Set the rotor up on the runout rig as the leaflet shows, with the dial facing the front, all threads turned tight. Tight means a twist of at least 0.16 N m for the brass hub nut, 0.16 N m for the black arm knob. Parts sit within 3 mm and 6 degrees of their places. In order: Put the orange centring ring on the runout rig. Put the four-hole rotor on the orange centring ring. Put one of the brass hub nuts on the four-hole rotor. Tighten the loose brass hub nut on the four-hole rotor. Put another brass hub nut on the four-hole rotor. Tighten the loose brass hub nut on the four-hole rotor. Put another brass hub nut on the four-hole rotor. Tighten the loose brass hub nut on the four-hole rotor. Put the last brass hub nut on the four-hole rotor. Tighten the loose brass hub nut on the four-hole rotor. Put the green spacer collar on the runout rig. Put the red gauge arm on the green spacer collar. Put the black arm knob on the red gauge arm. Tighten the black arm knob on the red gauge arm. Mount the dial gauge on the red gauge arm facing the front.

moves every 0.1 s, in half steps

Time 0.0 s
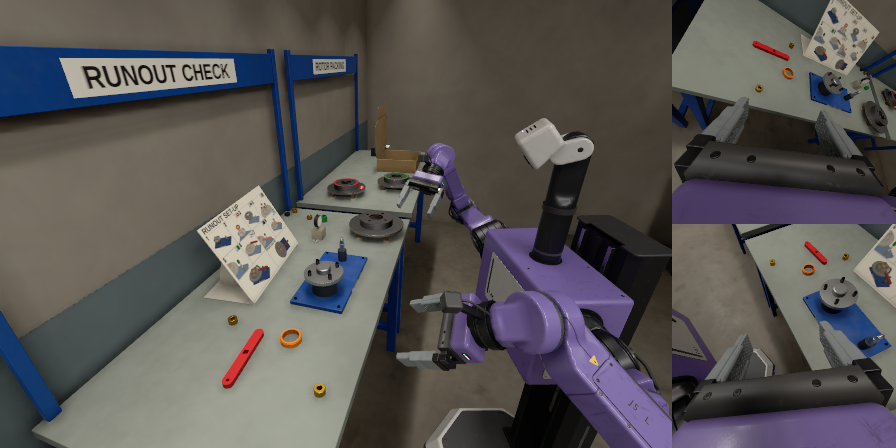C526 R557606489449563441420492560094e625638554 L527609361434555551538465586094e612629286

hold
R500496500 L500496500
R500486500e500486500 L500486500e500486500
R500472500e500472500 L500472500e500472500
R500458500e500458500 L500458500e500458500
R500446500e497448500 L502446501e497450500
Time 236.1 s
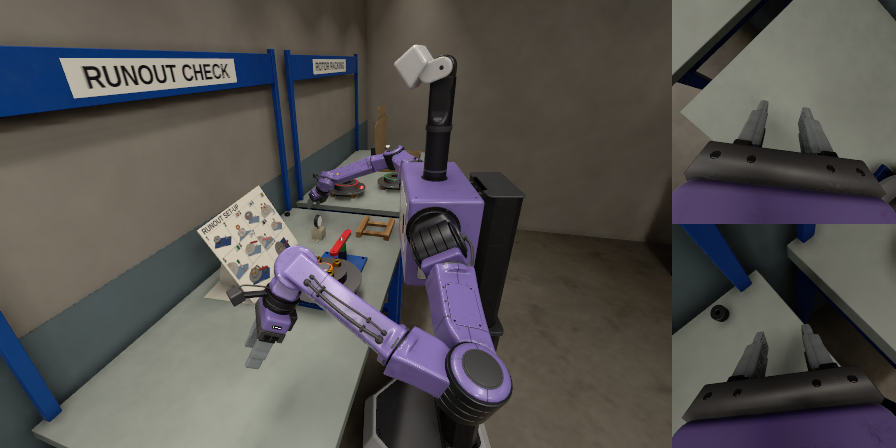C526 R457663646457577548575500567049e557592598 L451631368452587487472499596044e546607332

R503498500 L501498498 B520502543
R507496504 L503496503 B513501527
hold
R509500505500502500500 L502496504500502500500
hold
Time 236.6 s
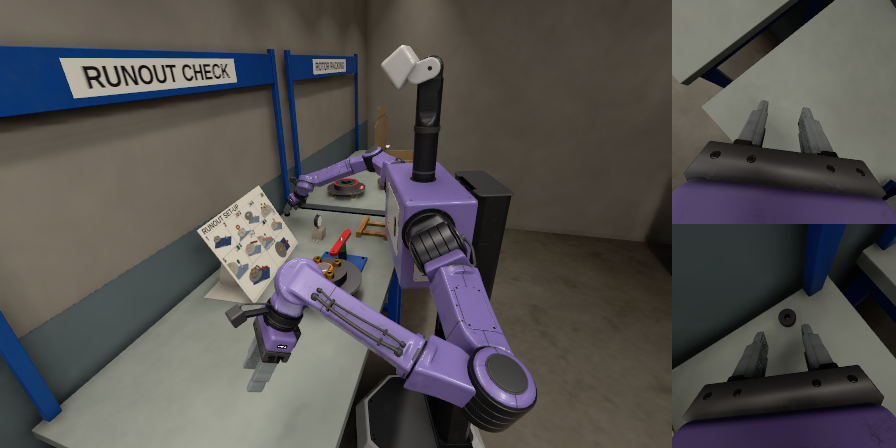C526 R436663635453577544568500573049e539592596 L454631358453587483464499593044e552607331

hold
R498500499
hold
hold
hold
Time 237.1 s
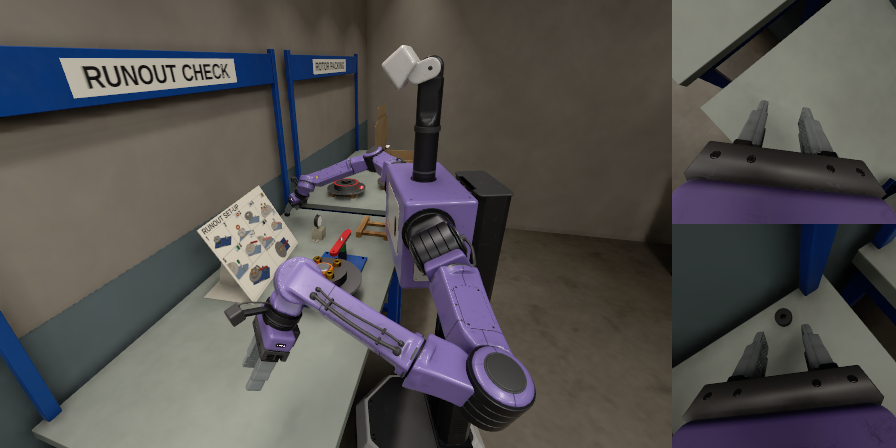C526 R437663636453577544569500573049e539592596 L454631358453587483465499594044e551607331

R492510509
R483520520
R470532529
R463536534
R464534532
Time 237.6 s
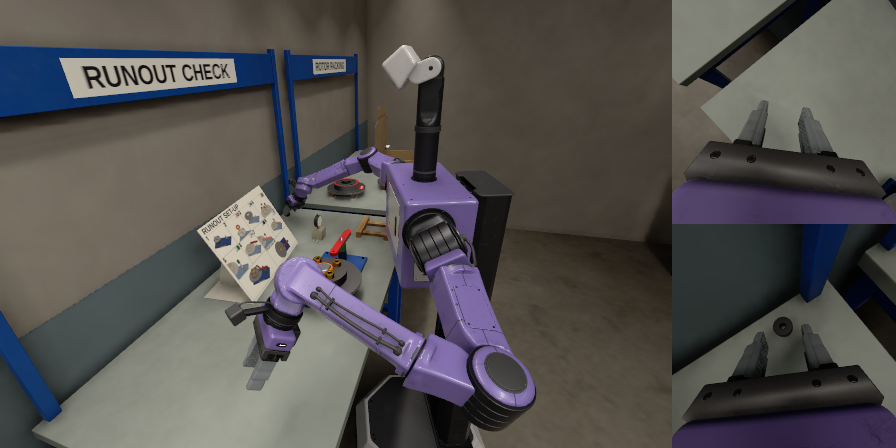C526 R432668640454577544569500573049e531593594 L454631358453587483465499594044e551607331

R474528527
R484516515
hold
hold
hold
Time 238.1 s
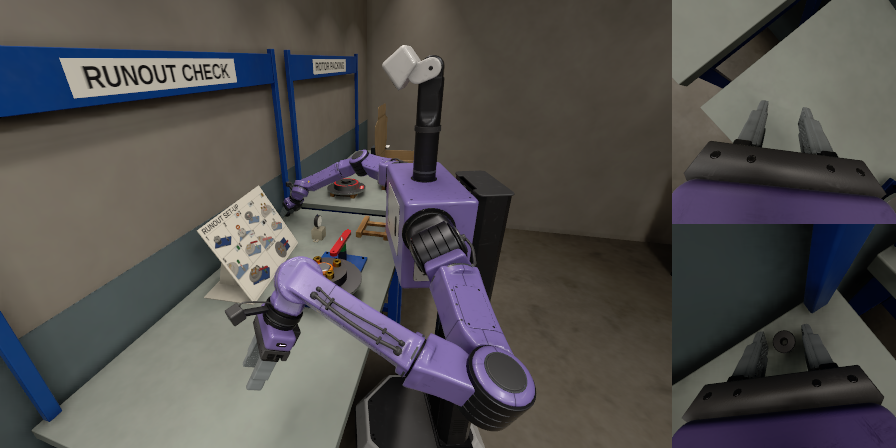C526 R428671644453577544569500573049e525594592 L454631358453587483465499594044e551607331

hold
R500500500500500500470
hold
hold
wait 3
R507494495
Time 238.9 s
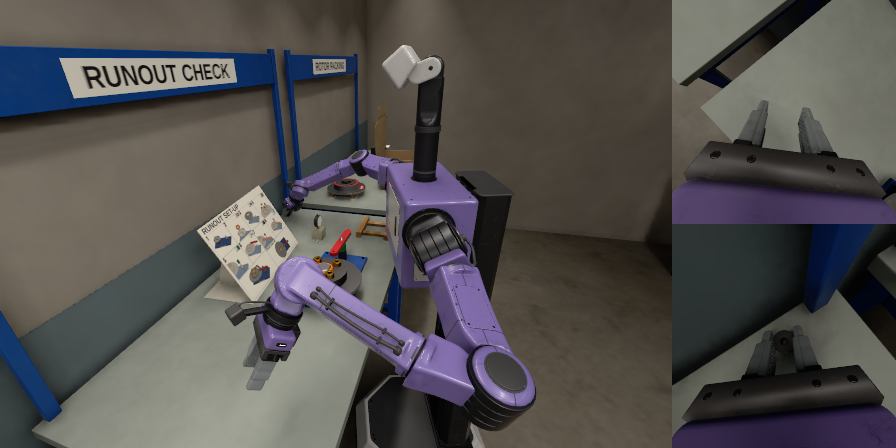C526 R428671644453577544569500573027e525594592 L454631358453587483465499594044e551607331

R516486487
R528474477
R539464467
R552464461
R566472460
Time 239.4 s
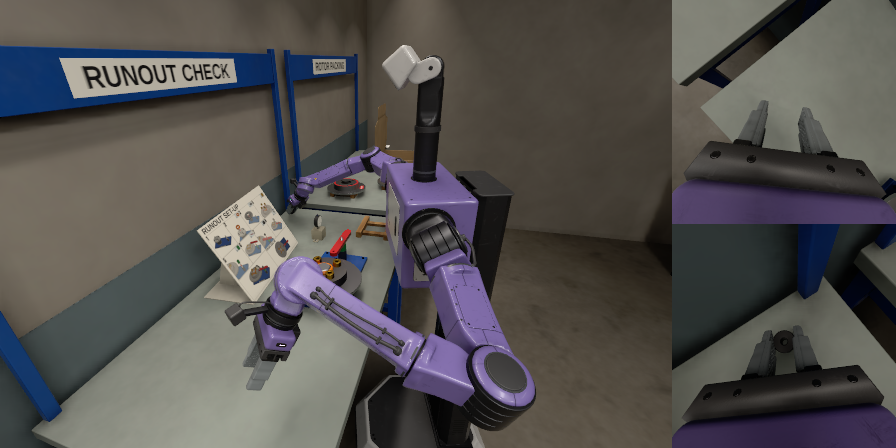C526 R437665637453577544569500573027e536592596 L454631358453587483465499594044e551607331

R577486466
R580500474
R564506484
R546508489
R522512495
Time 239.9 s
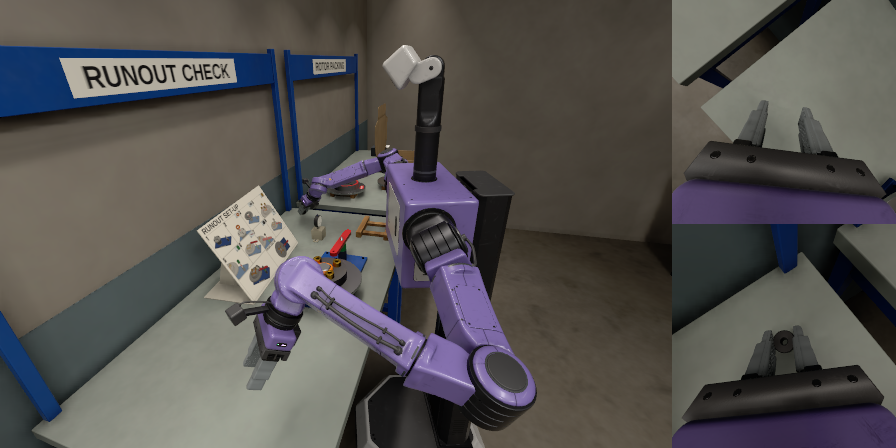C526 R451665633453576544569500573027e554595597 L454631358453587483465499594044e551607331

R510518498
R503524500
R500526500
R502526501
R500520500
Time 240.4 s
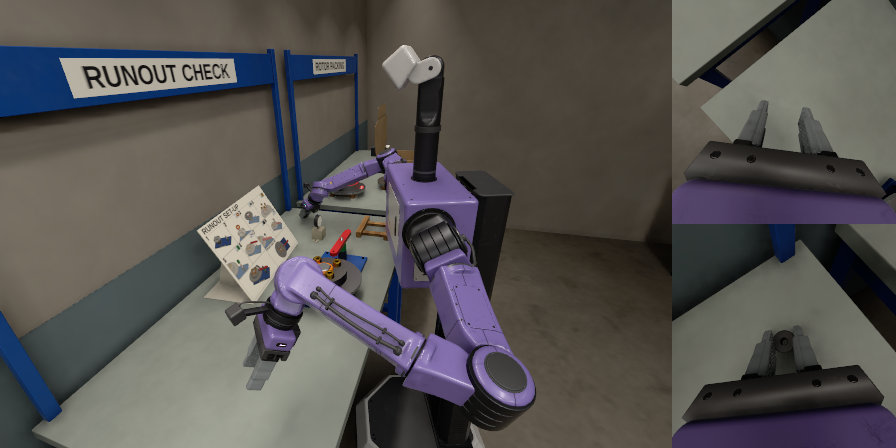C526 R452671633453577544569500573027e554595597 L454631358453587483465499594044e551607331

R500512500
hold
hold
hold
R501500498500500500521
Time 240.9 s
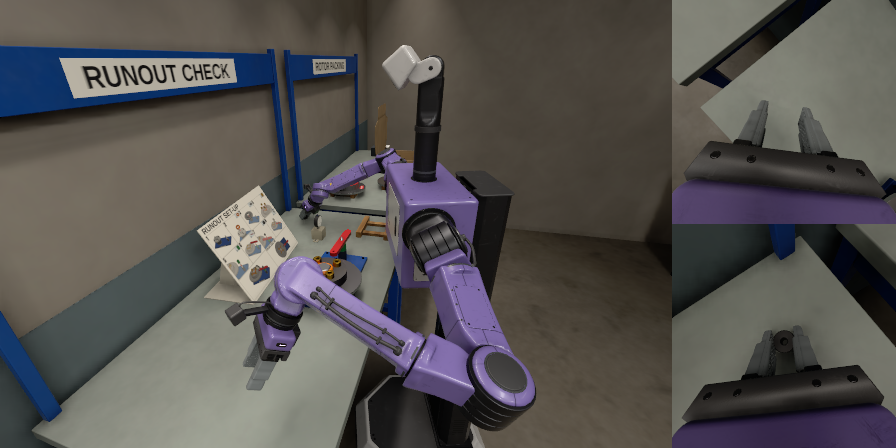C526 R452672633453577544569500573028e553595597 L454631358453587483465499594044e551607331

hold
R500500500
hold
R500496500
R504486495
R509470492498502499500
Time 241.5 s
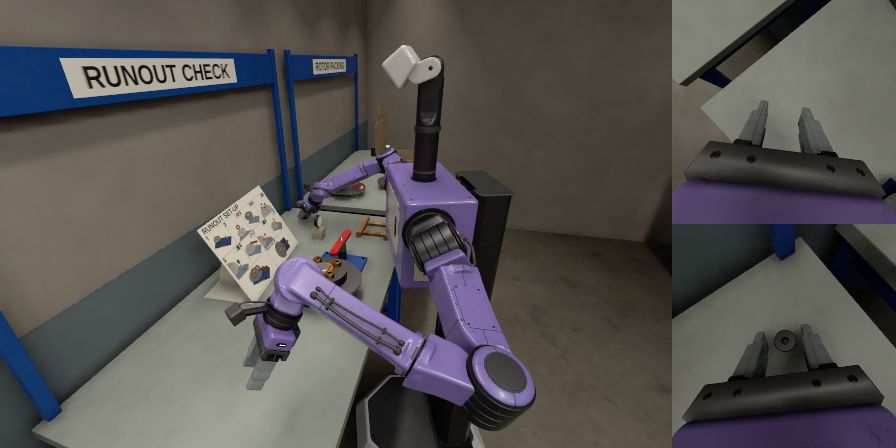C526 R452670632453577544569500573048e554595597 L454631358453587483465499594044e551607331

R513458490491502489500
R512454489480500477500
R507468492471500470500
R498482499469500468500
R496494502469500468500
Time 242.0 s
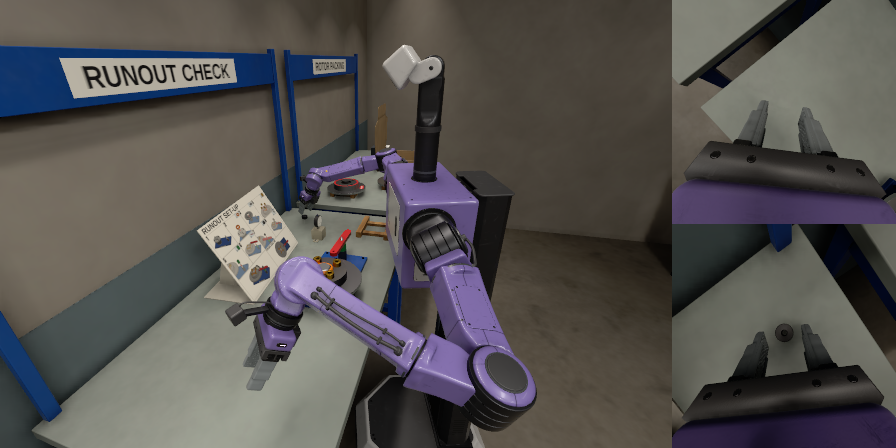C526 R454663631469590530569500572048e552594597 L454631358453587483465499594044e551607331

R495496503469500468500
R496496502469500468500
R497496500469500468500
R497496500469500468500
R497494500471500470500
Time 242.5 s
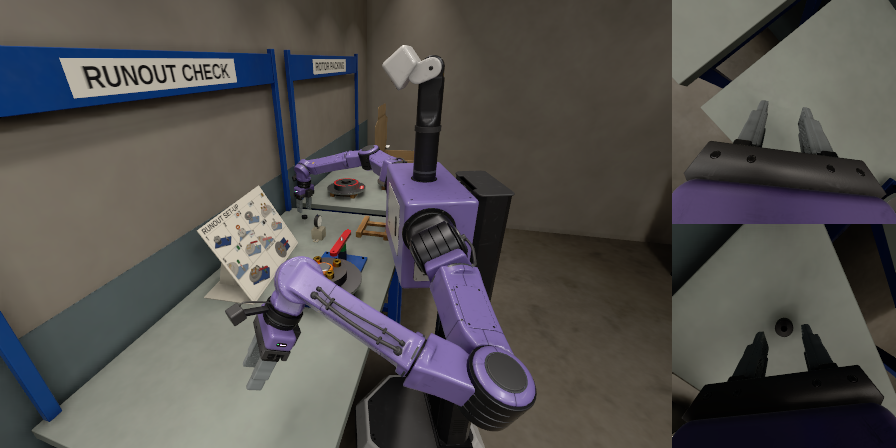C526 R453662631494600506569500572048e534590595 L454631358453587483465499594044e551607331

R498496499480500480500
hold
R503498500
hold
hold
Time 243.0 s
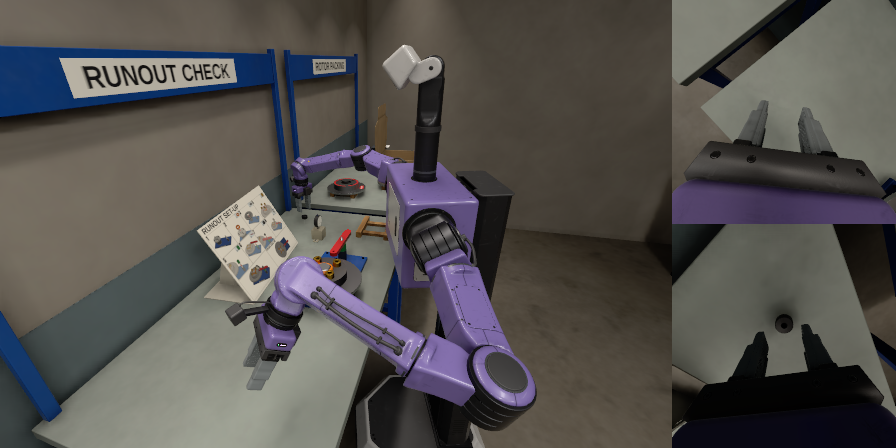C526 R454662631500600500569500572048e525589592 L454631358453587483465499594044e551607331

R499510502
R499522502
R499536502501500498500
R500546503
R500542503
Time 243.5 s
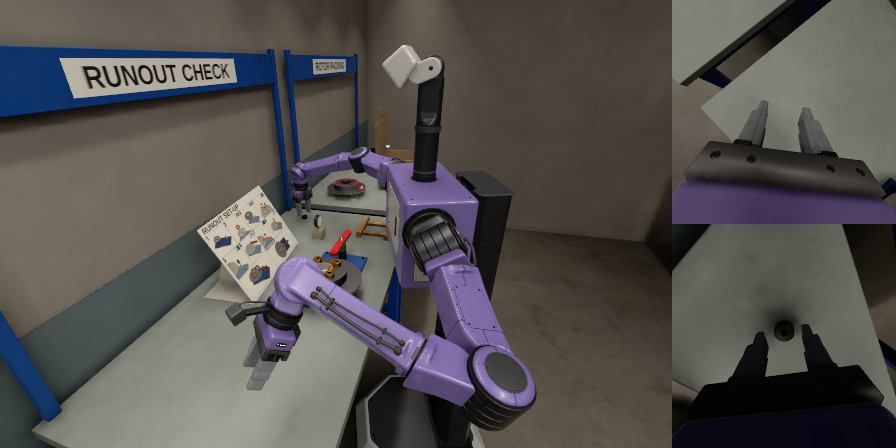C526 R453669632501600500569499572048e523591591 L454631358453587483465499594044e551607331

R500534503
hold
R500508500
R500500500
hold
hold
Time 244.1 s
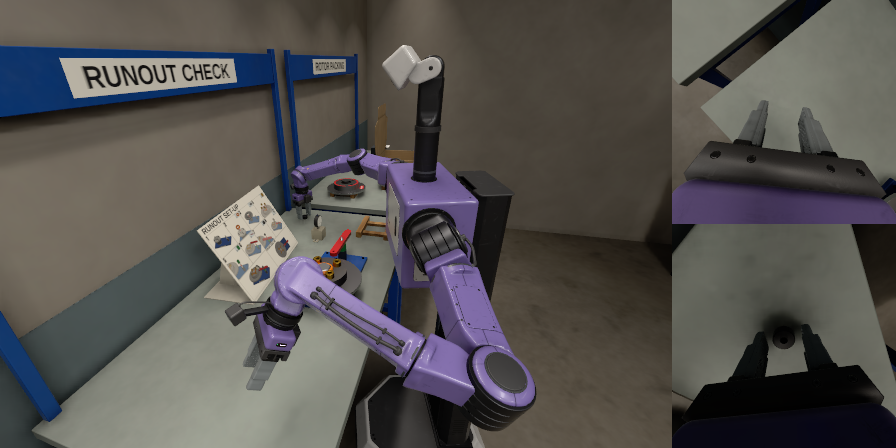C526 R453672632501600500569499572048e522593590 L454631358453587483465499594044e551607331

R500500500500500500471
hold
hold
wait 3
R500490500500500500490
R500480500
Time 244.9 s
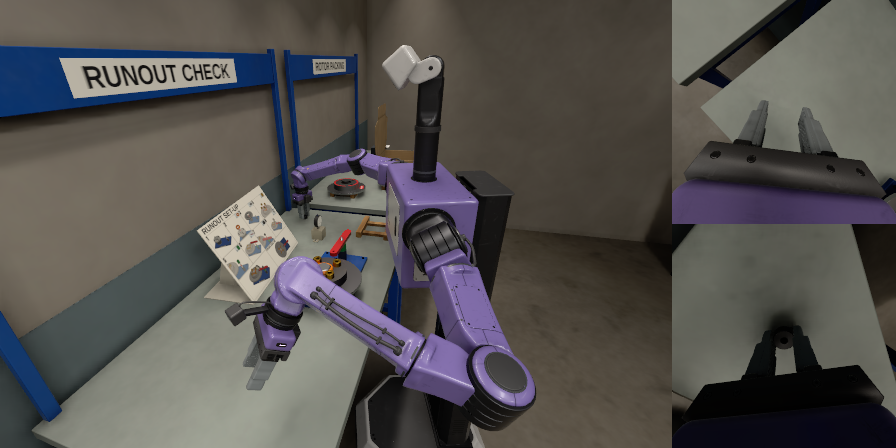C526 R453672632501600500569499572027e522592591 L454631358453587483465499594044e551607331

R500472500
R500474500500492500500
R500480500500454500500
R500488500500410500500
R500494500500382500500
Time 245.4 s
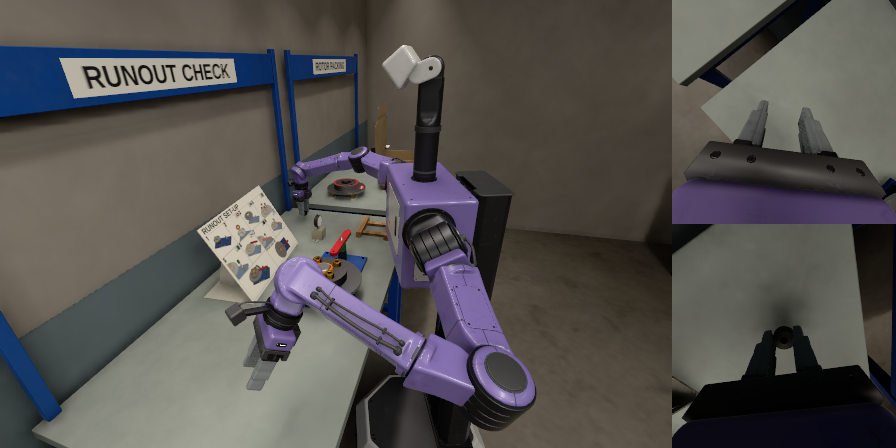C526 R453667632500600501548499588027e523590591 L454631358453587483465499594044e551607331

R500496500500372500500
R500496500500370500500
R500492500500376500500
R500482500500402500500
R501466498498430499500
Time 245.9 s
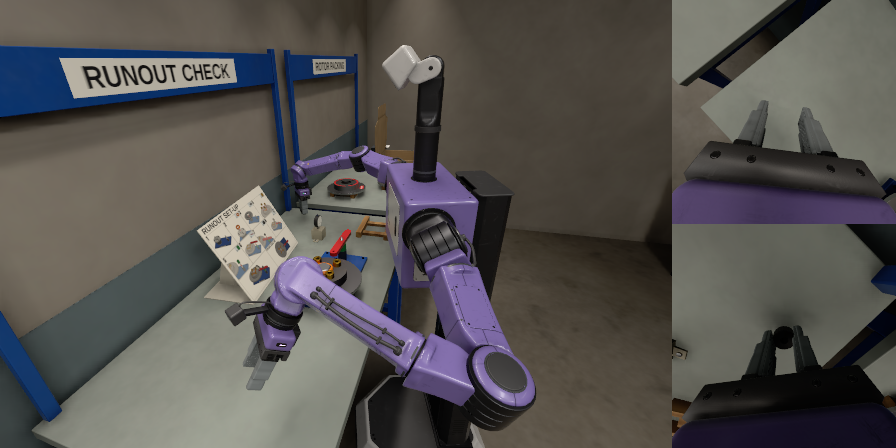C526 R453665632499600501455499589027e524589592 L454631358453587483465499594044e551607331

R502438491498448499500
R501414480500454500500e529482512
R505402457500456500500
R508404436500456500500
R510420411498456499500
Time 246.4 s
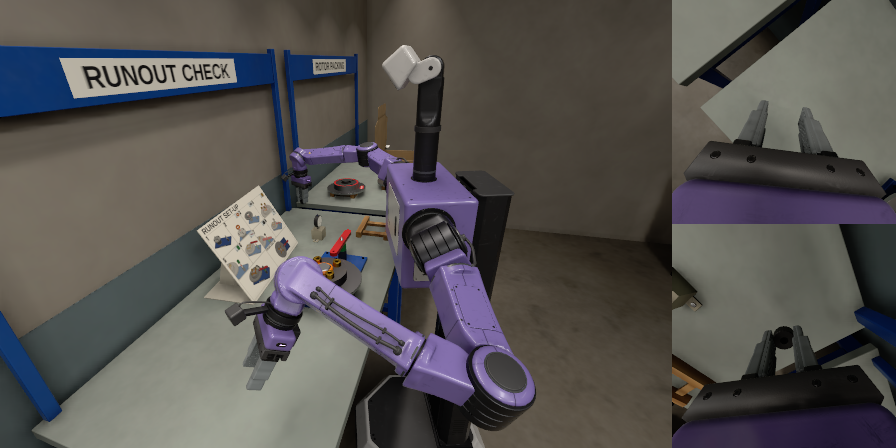C526 R454647625499600501424499565027e532586594 L454631358453587483465499594044e551607331

R512440394500456497500
R514462383500456497500
R515476378498456499500
R515486376498456499500
R516492374498456499500
